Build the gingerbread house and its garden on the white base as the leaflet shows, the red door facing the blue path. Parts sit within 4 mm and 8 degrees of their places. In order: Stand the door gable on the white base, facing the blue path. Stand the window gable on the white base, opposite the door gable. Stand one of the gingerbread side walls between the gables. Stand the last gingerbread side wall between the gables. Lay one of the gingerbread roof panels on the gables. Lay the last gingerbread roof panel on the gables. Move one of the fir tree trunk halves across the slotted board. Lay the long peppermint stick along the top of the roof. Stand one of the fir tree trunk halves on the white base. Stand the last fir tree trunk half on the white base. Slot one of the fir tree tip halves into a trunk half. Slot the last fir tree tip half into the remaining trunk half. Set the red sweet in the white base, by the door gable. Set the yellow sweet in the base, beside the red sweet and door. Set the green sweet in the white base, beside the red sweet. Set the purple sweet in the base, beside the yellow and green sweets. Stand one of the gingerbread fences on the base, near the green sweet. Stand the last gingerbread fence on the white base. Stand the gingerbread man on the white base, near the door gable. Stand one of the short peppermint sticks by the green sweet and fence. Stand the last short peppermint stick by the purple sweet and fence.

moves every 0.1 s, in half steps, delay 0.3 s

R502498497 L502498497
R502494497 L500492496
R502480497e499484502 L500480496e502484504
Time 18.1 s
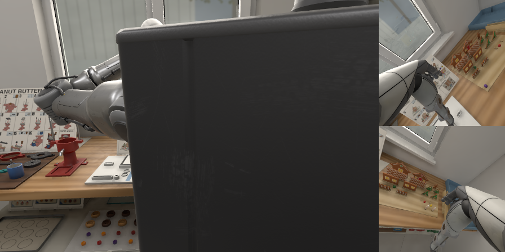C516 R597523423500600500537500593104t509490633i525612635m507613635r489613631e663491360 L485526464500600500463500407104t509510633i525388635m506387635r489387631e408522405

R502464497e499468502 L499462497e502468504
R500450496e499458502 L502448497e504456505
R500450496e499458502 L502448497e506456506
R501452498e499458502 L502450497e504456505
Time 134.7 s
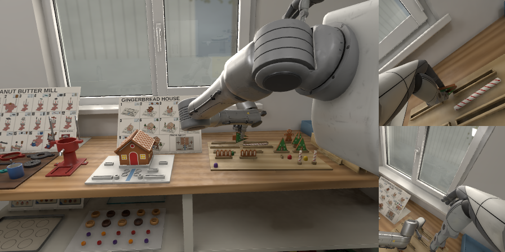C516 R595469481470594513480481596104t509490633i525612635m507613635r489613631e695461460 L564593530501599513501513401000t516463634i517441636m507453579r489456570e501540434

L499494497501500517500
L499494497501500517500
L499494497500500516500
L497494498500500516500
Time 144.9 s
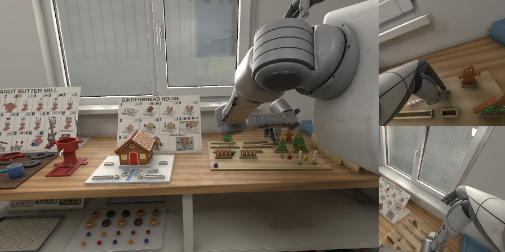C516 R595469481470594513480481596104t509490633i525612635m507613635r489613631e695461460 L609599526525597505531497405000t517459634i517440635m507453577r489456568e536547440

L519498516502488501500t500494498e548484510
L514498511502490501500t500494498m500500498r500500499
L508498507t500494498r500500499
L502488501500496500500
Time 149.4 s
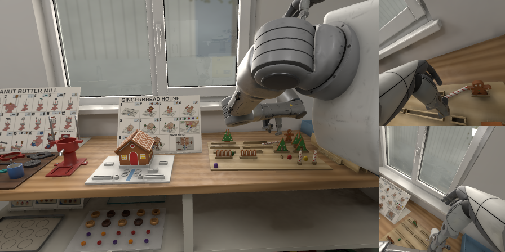C516 R595469481470594513480481596104t509490633i525612635m507613635r489613631e694461460 L604589526512599505543499410021t515477623i518427623m506453580r489457571e539540444

L495518497504500489500t501493499i501505499m500500497r500500498
L497520498502500492500t500499500i500499500m500500501r500500501
L499520497m500500501
L503516499501500498500i499495501
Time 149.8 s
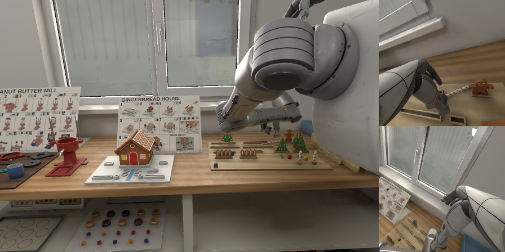C516 R595469481470594513480481596104t509490633i525612635m507613635r489613631e695461460 L603592526521597508543498410016t516473622i518428623m507453580r489456571e534544442

L503510499
L499506497
hold
hold
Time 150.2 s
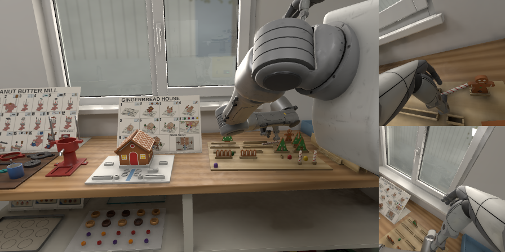C516 R595469481470594513480481596104t509490633i525612635m507613635r489613631e695461460 L603597526524597509543498410016t516472622i518426623m507453580r489456572e534547440

hold
hold
L504514500t500499500i500501500
L508528502t501495500i501505500
L506528501
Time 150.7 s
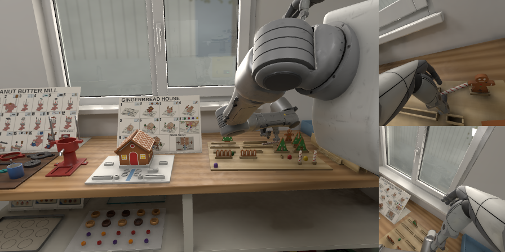C516 R595469481470594513480481596104t509490633i525612635m507613635r489613631e695461460 L603597526524597509543498410017t516472622i517426623m507453580r489456572e534547440

L503520499i501505500e510502499
Lt501496500i500505500
L499502497t501496501
Li500504501
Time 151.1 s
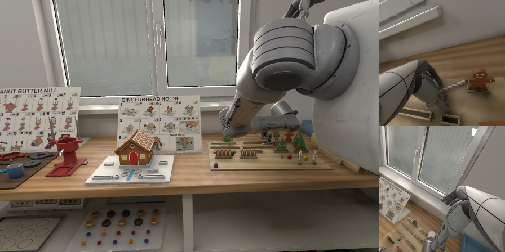C516 R595469482470594513480481596104t509490633i525612635m507613635r489613631e695461460 L605603527524597509543498410011t517468622i518430623m507453580r489456572e537549439

Lt500496500i500504501
Lt501495500i501504501
Lt501495500i501504500
Lt501495500i501504500
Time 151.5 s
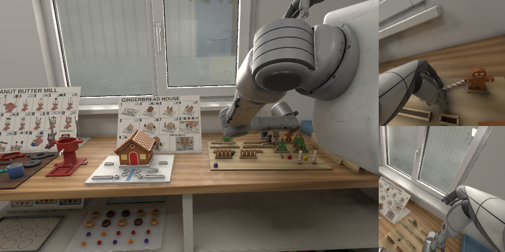C516 R595469481470594513480481596104t509490633i525612635m507613635r489613631e694461460 L605603527524597509543498410004t517464622i518434623m507453580r489456572e537549439

Lt500499500i499500500
Lt500497499i500502499r500500499
Lt500495498i500505498m500500497r500500497
L498490496t500494498i501506498
L496478495t500494498i501506498m500500496r500500497
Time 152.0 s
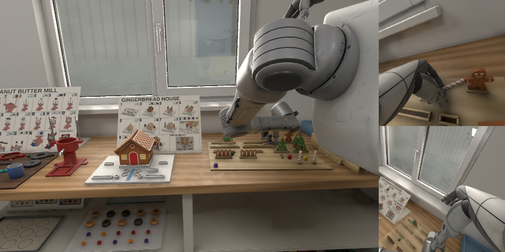C516 R595469481470594513480481596104t509490633i525612635m507613635r489613631e695461460 L605603527524597509543498410000t518460622i519438623m507453580r489456572e537549439

L482468494501496498500t500494498m500500497r500500497
L465464489501492498500t500496499i500504499m500500497r500500497
L436464478500488500500t500496499i500503499m500500497r500500497e445498495
L412464471500484500500i501504498m500500497r500499497e429500490
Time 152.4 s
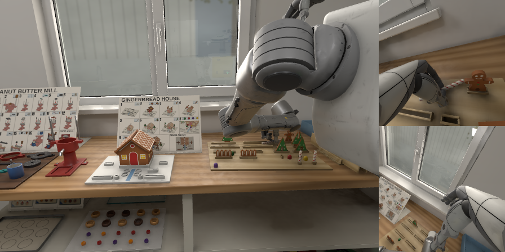C516 R595469482470594513480481596104t509490633i525612635m507613635r489613631e695461460 L605600527524597509543498410000t518459622i519439623m507453576r489456568e537548439

L399468470500480500500t500495498i501505497m500500497r500499497e424504483
L396474468498478499500t500494498m500500497r500499497e427506478
L396474468497478501500t500493497i501506497m500500497e429504474
L394476467499478502500t500493498m500499497r500499498e431504471
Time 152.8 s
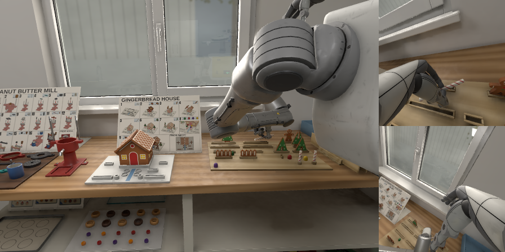C516 R595469481470594513480481596104t509490633i525612635m507613635r489613631e694461460 L590593523523596513552498415000t518460622i519439623m507453572r489456564e525548438

L394476467499478502500t500493498e432502469
L394476467499480502500t500493498r500499499e435498468
L396476468497480501500e436496467
L396474468498478499500e439494466
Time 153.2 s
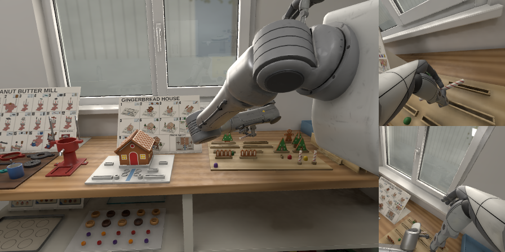C516 R595469481470594513480481596104t509490633i525612635m507613635r489613631e695461460 L568588516521596516565498424000t518459622i519439623m507452569r489454561e508550431

L396476468499478502500e440492464
L394476467499478502500t500494497e444490462
L394476467499478502500t500494497e445488460
L396476468499478502500t500494497e446486461
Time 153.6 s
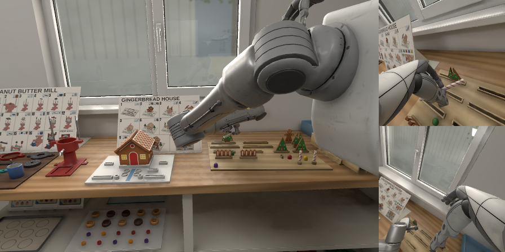C516 R595469481470594513480481596104t509490633i525612635m507613635r489613631e695461460 L545583510519596519576498435000t518459622i519439623m507452568r489454561e494550423

L396474468500478500500t500494498m500499499e449484460
L396474468498478499500t500494498e450482459
L396474468497478501500t500494498e455480459
L397476469499478502500t500494498e456480460
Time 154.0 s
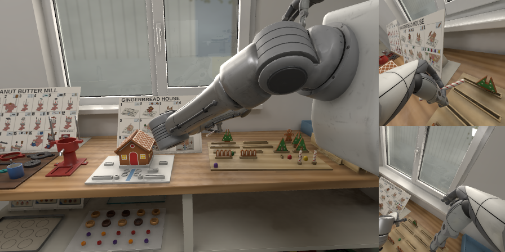C516 R595469481470594513480481596104t509490633i525612635m507613635r489613631e695461460 L523578503515596522585498448000t518459622i519439623m507452568r489454561e481548414

L397476467499478502500t500495498i501505498e457478458
L398474468499478502500t500495498e460476458
L397474469500478500500t499498499i500502499m500501502r500500501e463474460
L397476469500478500500t499498499m500501503r500501502e465474461
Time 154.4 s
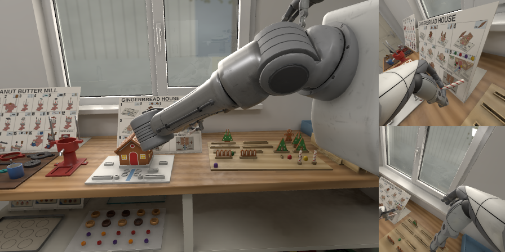C516 R595469481470594513480481596104t509490633i525612635m507613635r489613631e695461460 L500573497512596524593498463000t518459622i519439623m507451567r489454561e470544404

L398474468499478502500t499497499m500501504r500501503e469474463
L398474468499478502500t500497499m500501503e472474465
L400474469499478502500t500497499m500500503r500501502e474472466
L400476469501478503500e475472467
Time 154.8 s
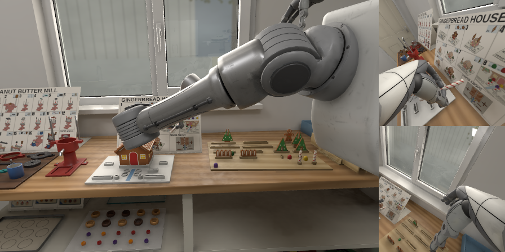C516 R595469481470594513480481596104t509490633i525612635m507613635r489613631e695461460 L477568490509596525598497478000t518460622i519439623m507452569r489454562e462538394

L400476469502480501500
L403482471500480500500
L418490474499482502500t499497499
L434502477499486502500t500496499i501504498
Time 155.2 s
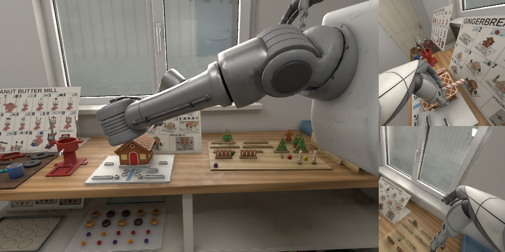C516 R595469481470594513480481596104t509490633i525612635m507613635r489613631e695461460 L455563483504596526600498494000t518460622i519439623m507452573r489456564e455532385

L463512487501492503500t499496499i501505498m500500499r500499499
L490518494501496503500t499496499i500504499
L502516497t499497499i500503499
L504508498t499497499
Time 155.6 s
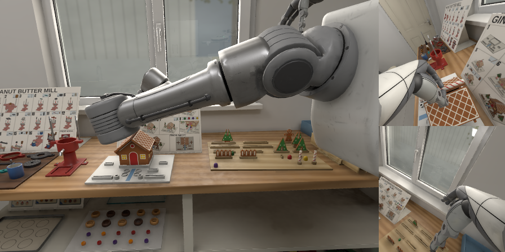C516 R594469481470594513480481596104t509490633i525612635m507613635r489613631e695461460 L438563478501597526600497506000t518460622i519439623m507452573r489456564e452528379

Lt499497499m500500501r500501501
L503498499t499497499
Lt499497499
Lt499497499
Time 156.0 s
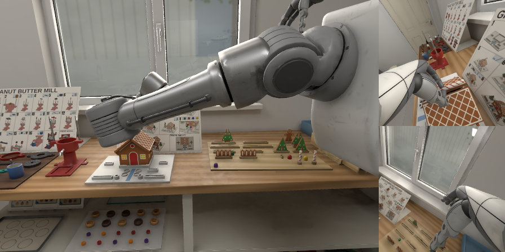C516 R595469481470594513480481596104t509490633i525612635m507613635r489613631e695461460 L437566478500597526600498507000t518460622i519439624m507452572r489455564e453530378

Lt499497499
Lt499497499
L504496498t499497499
L505496499t499497499
L505496499t499497499
Lt499497499
Lt499497499
Lt499497499
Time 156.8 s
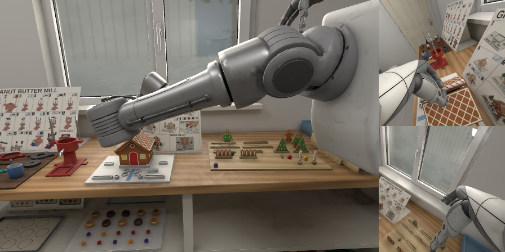C516 R595469481470594513480481596104t509490633i525612635m507613635r489613631e695461460 L437566478500597526600498506000t518460622i519439624m507452573r489456565e453530379

L502500497500502500500t499497499
L502504497500504500500t499497499
L503506499500504500500t499497499e500498500
L503508499500504500500t499497499e500498500
L501508498500504500500t499497499
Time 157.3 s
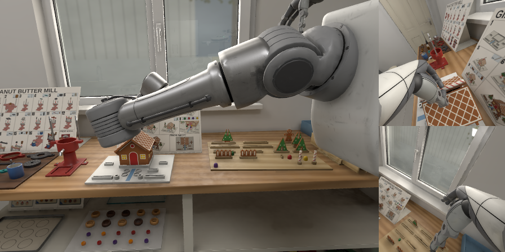C516 R595469481470594513480481596104t509490633i525612635m507613635r489613631e695461460 L438566478501597526600498505000t518460622i519439624m507452573r489456565e453530378

L502510497t499497499
L502508497t499497499
Lt499497499
Lt499497499
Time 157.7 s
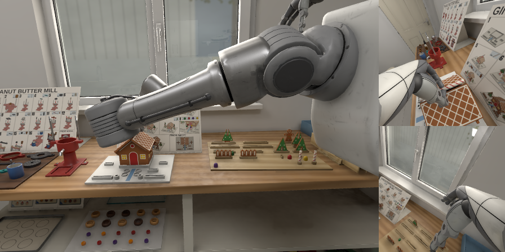C516 R595469481470594513480481596104t509490633i525612635m507613635r489613631e695461460 L438568478501597526600498502000t518460622i519439624m507452573r489456565e452530377

Lt499496499i501504498
Lt499495499i501505498m500500499r500499499
L503502499t499498499i500503499
Lt500501500i499500500m500500501r500501500
Li500499500m500500501r500501501
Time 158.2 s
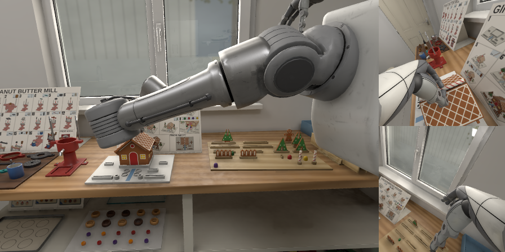C516 R595469481470594513480481596104t509490633i525612635m507613635r489613631e695461460 L438569478501597526600498502000t518460622i519439623m507452573r489456565e453530377

Lt500501500i500499500
L504502498t500502501i500499500
Li500499500
L504500498t499507501i499495500
